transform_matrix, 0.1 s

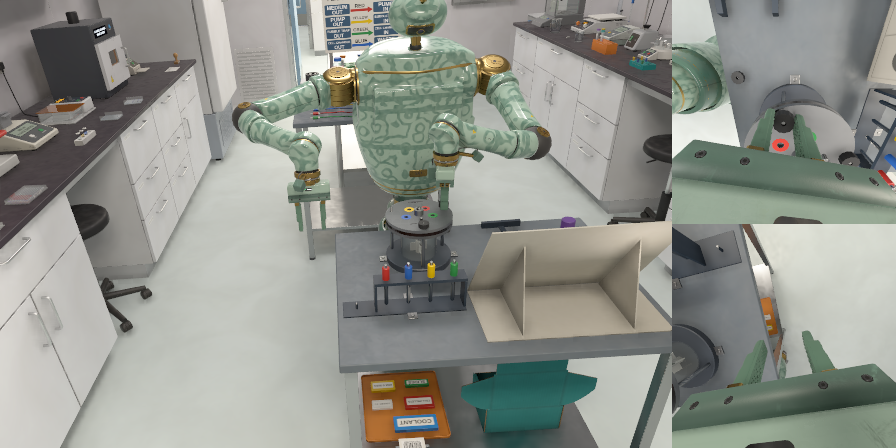R 480 -348 146, 20 0 -98, 0 -100 0, 50. L 432 22 159, 0 1 -100, 97 -24 0, 27. Base. Camera 1685 -284 821, -87 0 -49, 4 100 -7
right matrix: 0.979 0.003 0.202 0.480 0.002 -1.000 0.003 -0.348 0.202 -0.003 -0.979 0.146; gripper: 0.050
left matrix: 0.242 0.970 0.002 0.432 0.970 -0.242 0.006 0.022 0.007 0.001 -1.000 0.159; gripper: 0.027
base: 0.000 0.000 0.000

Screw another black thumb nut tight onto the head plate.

left matrix: 0.307 0.952 -0.008 0.430 0.952 -0.307 0.003 0.020 0.001 -0.008 -1.000 0.158; gripper: 0.000
